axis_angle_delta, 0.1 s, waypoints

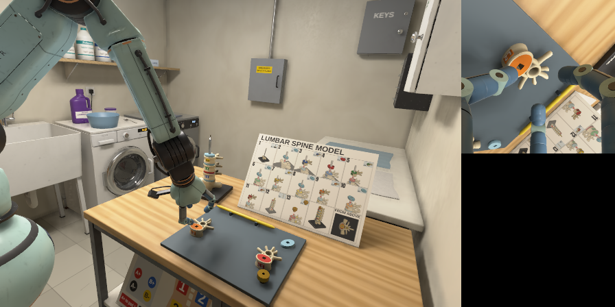R 330 -350 927, 47 3 -88, 88 4 48, 48, tips 0 -32 146, 28 16 146, -28 16 146. Base. Camera -236 -671 1314, 89 35 -30, 38 -92 6

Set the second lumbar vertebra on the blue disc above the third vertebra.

position: -2.4 -0.6 -1.0; rotation: -0.12 -0.49 -0.86 3.0; gripper: 4.8; thumb: 0.0 0.0 0.0; index: 0.0 0.0 0.0; middle: 0.0 -0.1 0.0
base: -0.1 0.0 0.0
